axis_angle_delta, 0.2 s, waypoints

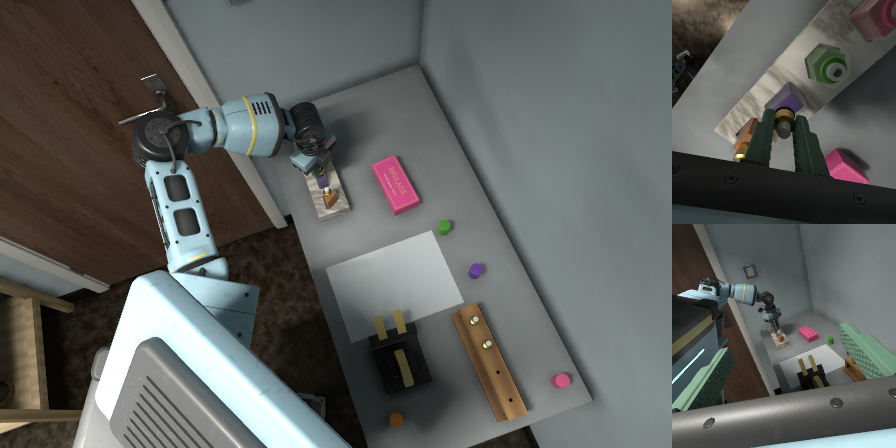R 379 -51 443, -15 99 -7, 99 15 -2, 110. L 137 691 95, -1 0 -100, 56 83 0, 20. Base. Camera 365 127 1171, -14 36 -92, 99 11 -11

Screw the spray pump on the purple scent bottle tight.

right position: 0.0 0.0 0.0; rotation: 0.08 0.93 -0.37 0.2
left position: 0.1 0.0 0.0; rotation: -0.01 -0.01 -1.00 29.0; gripper: 1.0
base: -0.1 0.0 0.0
